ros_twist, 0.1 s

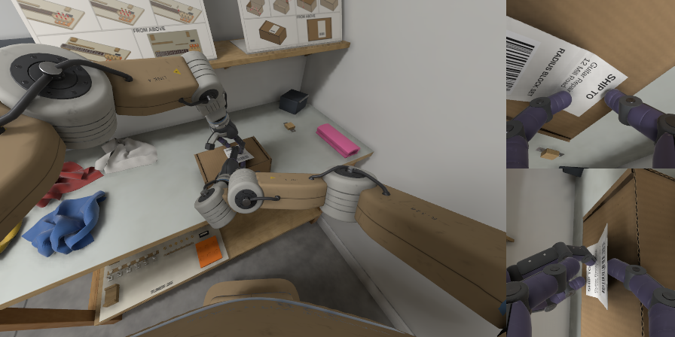R 496 15 918, 92 -21 -32, -36 -13 -93, 23, tips 0 -18 146, 0 21 148. L 575 48 897, 31 -16 -94, 46 89 0, 29, tips 0 21 146, 0 -25 147. Base. Head -3 49. Camera 105 -3 1312, 65 -3 -75, -5 -100 0

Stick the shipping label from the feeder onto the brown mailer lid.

right_twist: {linear: {x: -0.047, y: -0.040, z: 0.006}, angular: {x: 0.00, y: 0.00, z: 0.00}}
right_gripper: {position: 0.018}
right_thumb: {thumb_x: 0.000, thumb_y: 0.000, thumb_z: 0.000}
right_index: {index_x: 0.000, index_y: 0.000, index_z: 0.000}
left_twist: {linear: {x: 0.000, y: 0.000, z: 0.000}, angular: {x: 0.00, y: 0.00, z: 0.00}}
left_gripper: {position: 0.034}
left_thumb: {thumb_x: 0.000, thumb_y: 0.000, thumb_z: 0.000}
left_index: {index_x: 0.000, index_y: 0.000, index_z: 0.000}
cmd_vel: {linear: {x: 0.000, y: 0.000}, angular: {z: 0.00}}
head: {pan: 0.00, tilt: 0.00}
